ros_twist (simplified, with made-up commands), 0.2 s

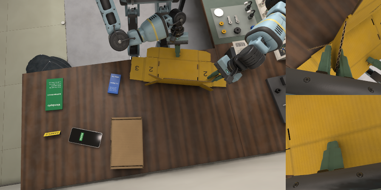R 318 133 18, 55 10 -83, -15 -97 -21, 0. L 522 241 157, 5 -42 -91, -81 -55 21, 11. Base. Camera 810 -111 1008, -26 3 -96, 8 100 1

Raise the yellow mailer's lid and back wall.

right_twist: {linear: {x: 0.000, y: 0.000, z: 0.000}, angular: {x: 0.00, y: 0.00, z: 0.00}}
right_gripper: {position: 0.000}
left_twist: {linear: {x: 0.000, y: -0.002, z: 0.001}, angular: {x: 0.01, y: 0.04, z: 0.00}}
left_gripper: {position: 0.008}
cmd_vel: {linear: {x: 0.000, y: 0.000}, angular: {z: 0.00}}
